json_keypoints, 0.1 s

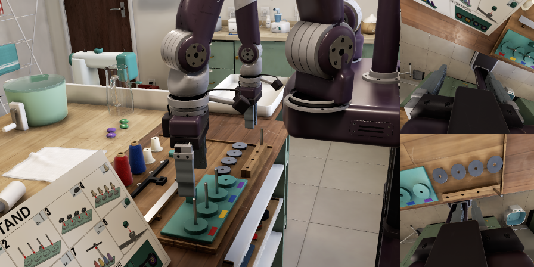R 306 -198 151, -1 1 -100, 1 -100 -1, 22. L 245 411 282, 0 -1 -100, 18 -98 1, 94. Base. Camera -40 1059 650, 35 -86 -38, -93 -36 -4
{"right": {"points": [307.3, -198.5, 271.2, 305.8, -176.7, 151.4, 306.1, -218.4, 151.0]}, "left": {"points": [244.7, 412.7, 402.4, 254.9, 355.3, 282.9, 234.4, 467.5, 281.8]}, "base": [0.0, 0.0, 0.000]}

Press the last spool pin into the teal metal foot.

{"right": {"points": [300.4, -250.1, 268.6, 299.1, -229.4, 148.6, 299.4, -271.2, 148.7]}, "left": {"points": [244.0, 412.4, 403.0, 254.3, 355.3, 283.5, 233.8, 467.4, 282.5]}, "base": [-0.1, 0.0, 0.000]}
